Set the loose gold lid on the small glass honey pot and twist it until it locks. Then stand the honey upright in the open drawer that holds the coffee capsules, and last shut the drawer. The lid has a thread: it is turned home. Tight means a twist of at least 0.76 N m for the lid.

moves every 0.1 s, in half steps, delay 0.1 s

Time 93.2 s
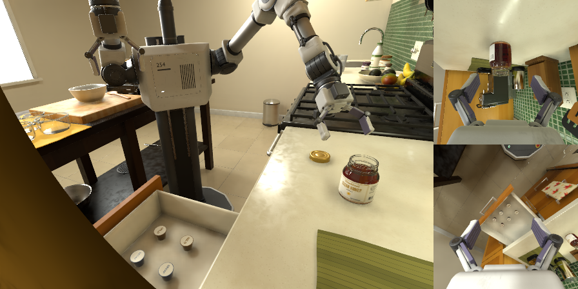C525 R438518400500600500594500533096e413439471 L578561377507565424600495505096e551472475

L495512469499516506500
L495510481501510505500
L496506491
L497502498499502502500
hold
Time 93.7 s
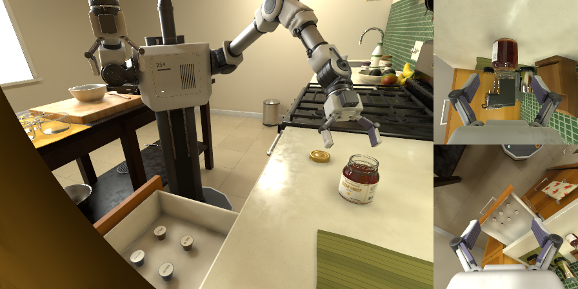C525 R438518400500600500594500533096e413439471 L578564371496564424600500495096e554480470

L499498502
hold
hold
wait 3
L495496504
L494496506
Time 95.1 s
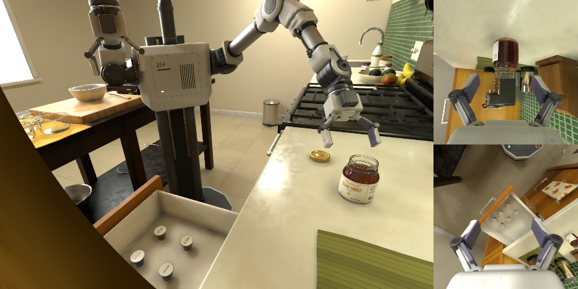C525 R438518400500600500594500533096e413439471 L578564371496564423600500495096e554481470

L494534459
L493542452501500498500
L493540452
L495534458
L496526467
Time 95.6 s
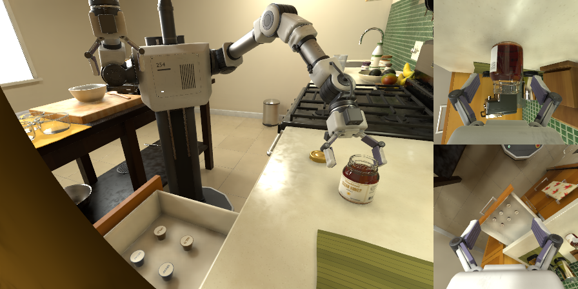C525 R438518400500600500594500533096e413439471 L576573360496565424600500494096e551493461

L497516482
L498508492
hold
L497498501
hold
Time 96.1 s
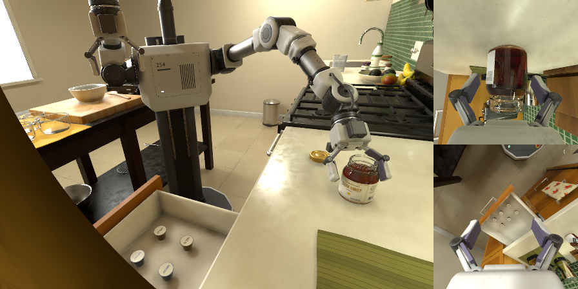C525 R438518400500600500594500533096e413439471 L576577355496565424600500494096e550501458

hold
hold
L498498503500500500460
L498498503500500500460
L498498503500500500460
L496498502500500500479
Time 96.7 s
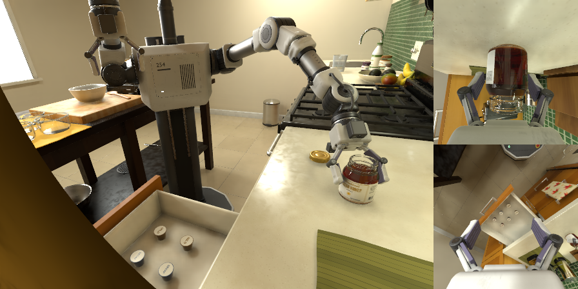C525 R438518400500600500594500533096e413439471 L576577355496565424600500495071e550501458

hold
hold
L498494503
L497482505
L489468507
L475452515
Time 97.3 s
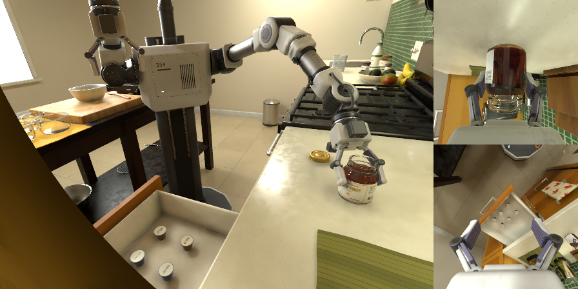C525 R438519400500600500594500533096e413439471 L576577355496565424600500494068e549500458

L452454527500502500500
L430468540
L416486548500504500500
L411494550
L405498551500504500500
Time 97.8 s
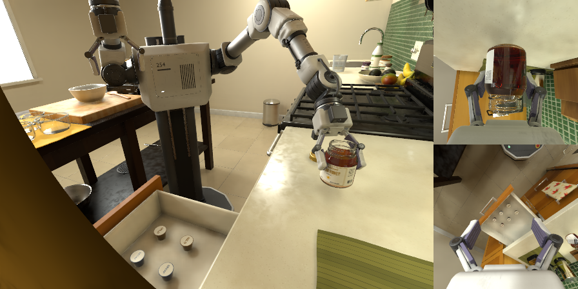C525 R438518400500600500594500533096e413439471 L564569361495565424600500494068e543486461

L399498554500504500500
L406506554500504500500
L420516546
L444528532
L469536517
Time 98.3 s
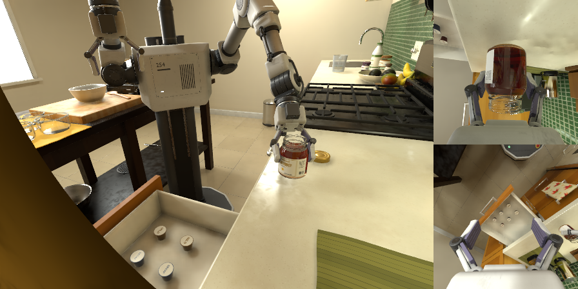C525 R437518400500600500594500533096e413439471 L542571373494564424600499492068e529475462

L489534507
L497522505500502500500
hold
L499500506
hold
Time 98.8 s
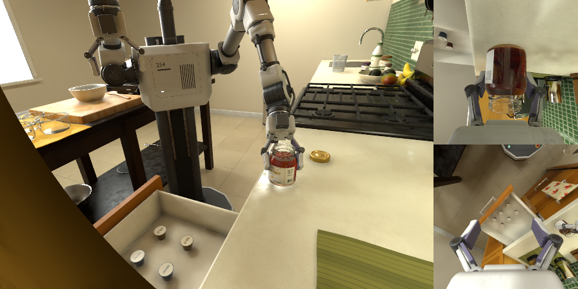C525 R438518400500600500594500533096e413439471 L539577374493564424600500491068e527478460

hold
hold
L499496502
hold
hold
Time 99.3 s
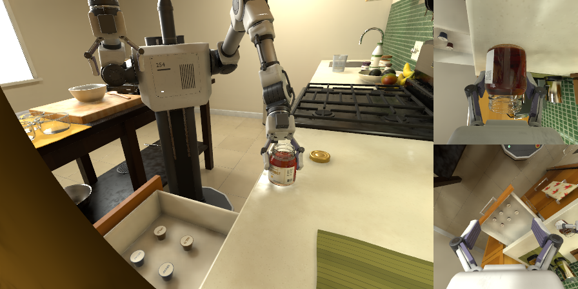C525 R437518400500600500594500533096e413439471 L539577375493564424600500491068e527478460

hold
L498496503
hold
hold
hold
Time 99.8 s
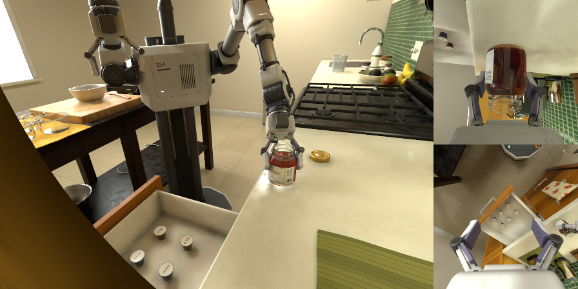C525 R438518400500600500594500533096e413439471 L539577375493564424600500491068e527478460

L499498502500500500522
hold
hold
hold
R502500501 L500498504
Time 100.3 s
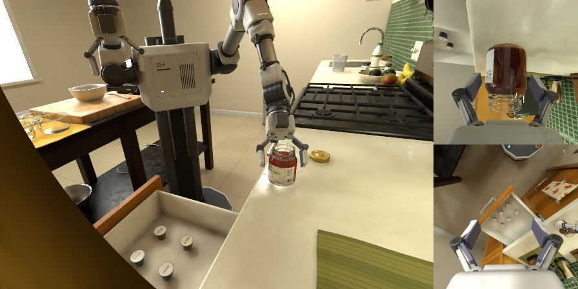C525 R437518400500600500594500533096e413439471 L539577374493565424600500491090e527478460

R509506501505506496500 L501490514
R522516499510512492500 L501478526
R540530495517522487500 L503460543
R556542491524528482500 L506444557501496503500
R566548490529534478500 L517436563505484507500
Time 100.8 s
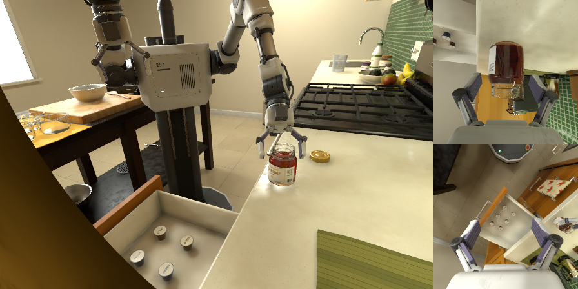C525 R443523399506599508597492523096e414441467 L539572380493564424600500491090e527473463

R572550489532538477500 L526440559507470511500
R572550489533538475500 L538454550512456516500
R571552486533538475500 L546466541514446520500
R573552482531538474500 L549482531516442523500
R573550482531538474500 L548494526515442525500
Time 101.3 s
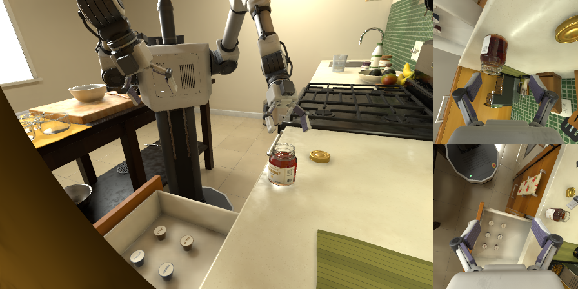C525 R461535395530591529595472487096e419451449 L548560393509570429596512524090e526459475

R573548482533538475500 L546504520517442526500
R571548481533538475500 L543508518517442526500
R570546479532538477500 L543510514518442524500
R570546479532538477500 L547512511517440522500
R570546479533538475500 L552514510518438517500
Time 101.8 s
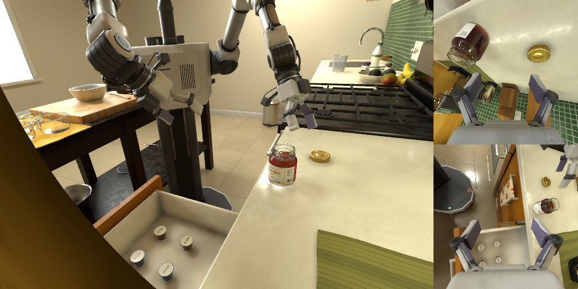C525 R479548390557573539579465450096e423465434 L559562397521583448569524568090e529459477

R569546478533538475500 L551516509516438516500
R568546475535540476500 L545516510516438516500
R568546475534538478500 L537518512516440521500
R566546474532538477500 L522520513517444526500
R566546474532538477500 L512520512516446532500
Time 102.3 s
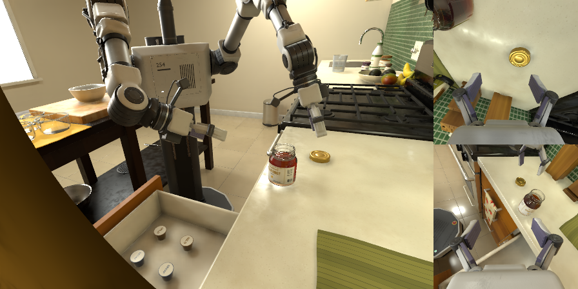C525 R497560383580549535552473419096e429482423 L570566399526593474522520595090e534465472

R565546473532540477500 L506520510515448534500
R565546473535540476500 L508518510514446531500
R559544474534538478500 L513516510513448529500
R553540477528534479500 L515514511514452524500
R538528483521526484500 L510510511510464518500
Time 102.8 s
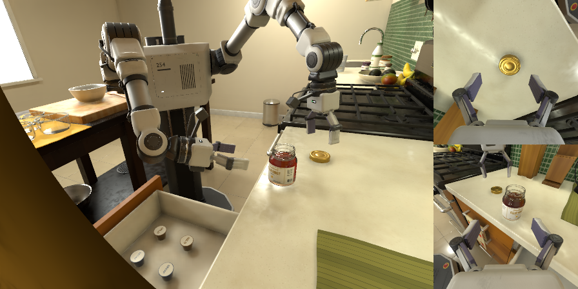C525 R513571376595525518521492402096e436501419 L573571401507600494473507596090e543475468

R524518491513518489500 L505504507507476511500
R509506496507510495500 L501500505504488505500
hold
R497498501501502498500
L496498502500500500500
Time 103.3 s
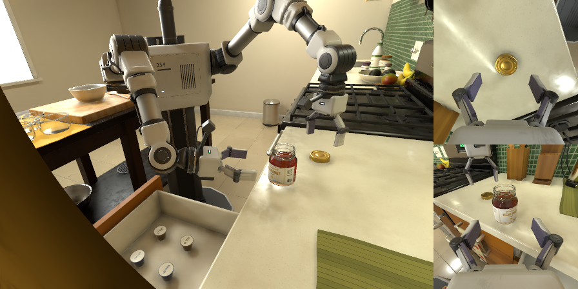C525 R518575374598518510510500400096e439508418 L575573402500600500458500591090e547480466

hold
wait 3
R496496502
R495496504
hold
hold
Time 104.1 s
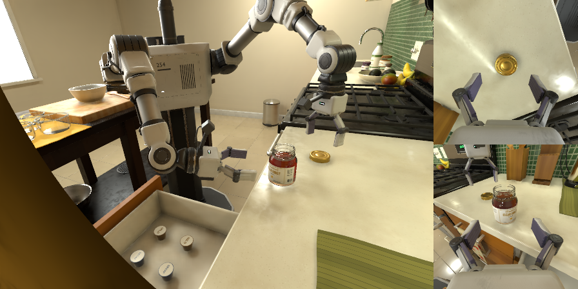C525 R518575374598518509509500400096e439508418 L575573402500600500458500591090e547480466

hold
R507500504 L497508501
R520502505 L499520502
R542506508 L498536503
R558510511 L498548503
R567510512 L498548503
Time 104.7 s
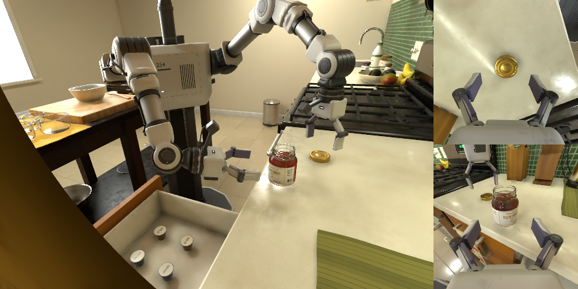C525 R522575375598518509510500400096e442510419 L575577402500600500458500591090e547482465

R567510512 L498540503
R557508510 L496524502
R545506510 L496512502
R529502505 L496502502498500499500
R514500504
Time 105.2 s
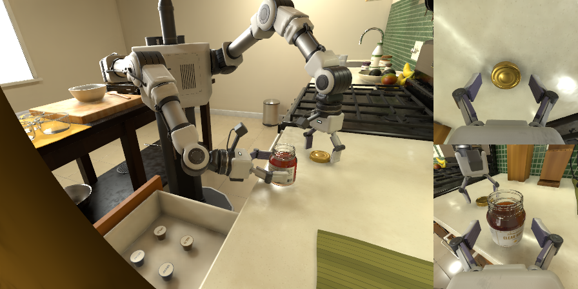C525 R538579377598518510510500400096e449519423 L575586402500600500458500591090e548487463

R503500502
hold
R496496502498500499500
hold
hold
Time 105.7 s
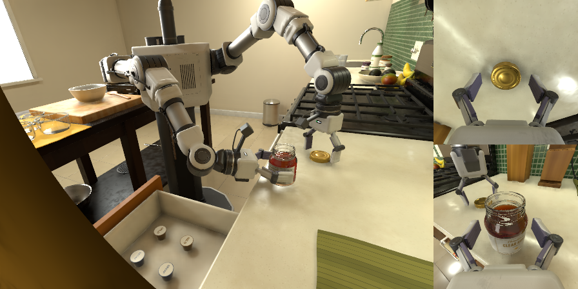C525 R540579377598518509510500400096e449521423 L575586402500600500458500591090e548487463

R496498502500500500460 L497498501500500500460
R496498502500500500460 L497498501500500500460
R496498502500500500460 L497498501500500500460
R498498503501500498479 L496496502500500500460
R498498503
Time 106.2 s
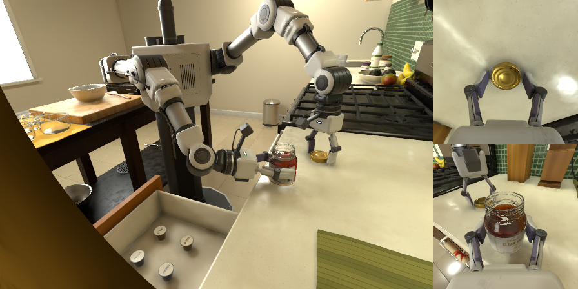C525 R540579377598518510510500400069e449521423 L575586402500600500458500591058e548487463

hold
L499492502
L499482502
L494462499500494500500
L482442494500486500500
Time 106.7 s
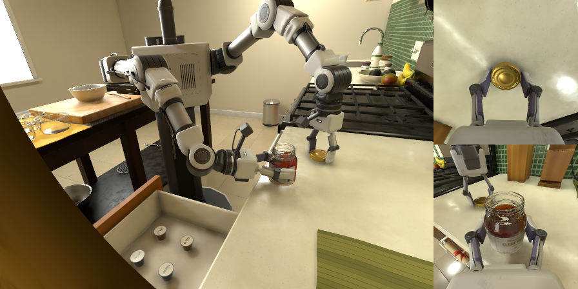C525 R540579377598518509510500400068e449521423 L575584402500600500458500591058e548486463

L469424486500472500500
L456416481500458500500
L445418475500448500500
L437422473500442500500
L430434469502442501500
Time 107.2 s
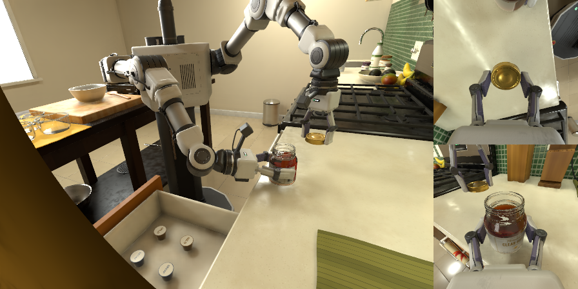C525 R540579377598518510510500400068e449521423 L567567398500600499435501576058e540477465

L423446465500442500500
L417460460500442500500
L415468459499444502500
L427476467499454502500
L450486478499468502500
